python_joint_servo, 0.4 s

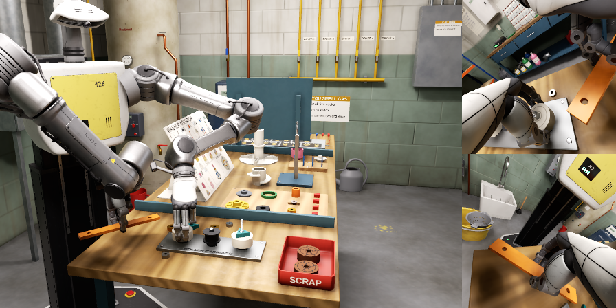R joints 101 37 -128 100 -31 55 48, 425 -80 854, 0 0 -100, -98 20 0, 23, tips 15 30 134, 26 69 135, 7 69 135, -11 47 60. L joints 60 50 -88 128 23 -62 74, 522 52 822, 0 0 -100, -83 56 0, 50, tips 13 -17 134, 27 -82 135, 7 -84 136, -11 -46 60. Torso joints 694. Base. Camera 1366 -557 1324, -70 67 -26, 69 72 -1
right.servo_j([1.759, 0.652, -2.241, 1.742, -0.540, 0.965, 0.837])
right.gripper.move(0.023)
right.move_thumb(0.015, 0.030, 0.134)
right.move_index(0.026, 0.069, 0.135)
right.move_middle(0.007, 0.069, 0.135)
right.move_ring(-0.011, 0.047, 0.060)
left.servo_j([1.040, 0.867, -1.542, 2.234, 0.399, -1.077, 1.286])
left.gripper.move(0.050)
left.move_thumb(0.013, -0.017, 0.134)
left.move_index(0.027, -0.082, 0.135)
left.move_middle(0.007, -0.084, 0.136)
left.move_ring(-0.011, -0.046, 0.060)
torso.move(0.694)
base.move(0.000, 0.000, 0.000)

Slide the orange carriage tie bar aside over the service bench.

right.servo_j([1.760, 0.653, -2.241, 1.743, -0.540, 0.965, 0.837])
right.gripper.move(0.008)
right.move_thumb(0.014, 0.049, 0.128)
right.move_index(0.024, 0.058, 0.132)
right.move_middle(0.006, 0.061, 0.132)
right.move_ring(-0.011, 0.046, 0.061)
left.servo_j([1.049, 0.874, -1.536, 2.247, 0.413, -1.084, 1.286])
left.gripper.move(0.066)
left.move_thumb(0.012, -0.008, 0.133)
left.move_index(0.025, -0.093, 0.135)
left.move_middle(0.007, -0.093, 0.135)
left.move_ring(-0.011, -0.044, 0.065)
